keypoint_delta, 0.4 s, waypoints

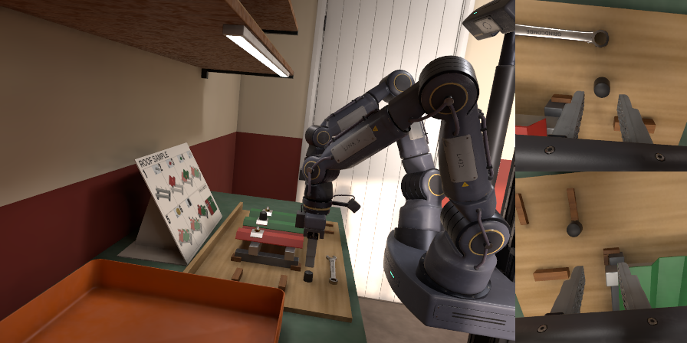R 202 321 1188, 0 100 0, -16 0 -99, 36. L 162 369 856, 0 100 0, -17 0 -99, 36. Base. Camera 439, 2 19 98, 100 -9 0

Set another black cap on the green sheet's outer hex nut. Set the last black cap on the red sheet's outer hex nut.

R539551532502499501502500501 L500504500 B500500500
